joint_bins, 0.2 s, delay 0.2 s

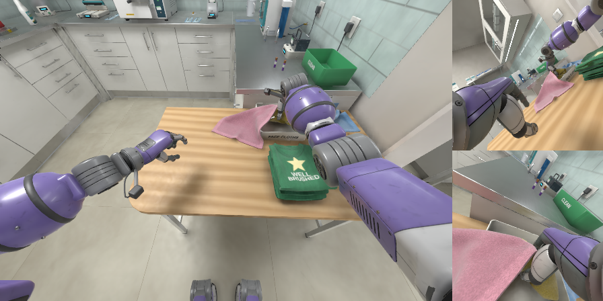R joints 83 11 -23 42 5 -64 35, 727 -251 858, 0 -1 -100, 91 -41 0, 10, tips 15 30 123, 15 64 124, 6 45 63, -10 43 56. L joints 35 65 -36 125 16 -17 42, 477 152 917, 47 -33 -82, -67 47 -58, 24, tips 15 -19 124, 15 -74 126, 6 -44 74, -10 -40 66. Torso joints 433. Base. Head 0 52. Camera 161 0 1309, 62 0 -78, 0 -100 0

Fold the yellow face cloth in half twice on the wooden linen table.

126 130 129 141 128 119 129 0 128 128 128 128 128 128 128 128 128 128 128 128 128 128 128 128 128 128 128 65 128 128 128 128 128 128 128 128 128 128 128 128 128 128 128 128 128 128
